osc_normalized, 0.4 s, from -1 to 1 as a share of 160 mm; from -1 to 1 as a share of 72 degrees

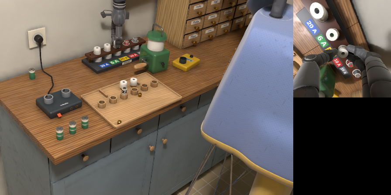R 797 -165 952, 0 1 -100, 67 -74 0, 26, tips 0 -25 176, 15 23 178, -15 24 179. Camera -201 1221 1817, 41 -71 -57, -83 -55 9

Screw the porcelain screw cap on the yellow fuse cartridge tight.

[0.011, 0.003, 0.000, 0.002, 0.001, -0.524, 0.89, 0.000, 0.099, -0.040, 0.000, -0.070, -0.028, 0.000, -0.068, -0.030]
